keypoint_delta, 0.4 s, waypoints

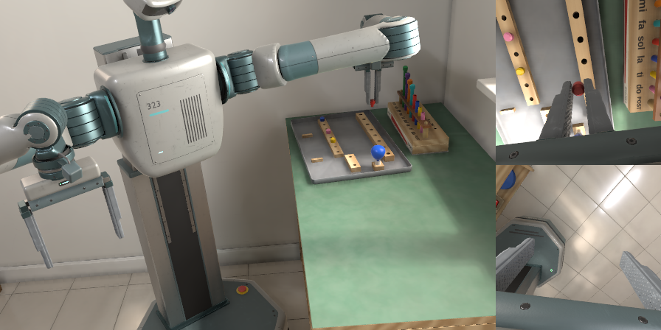R -382 545 751, 0 100 0, -85 0 -53, 128. L 363 663 1609, -1 100 -1, 100 1 2, 18. Base. Camera 833, -6 48 88, 99 12 0

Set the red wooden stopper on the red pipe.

R500500500 L649447536484500501519501503 B500500500
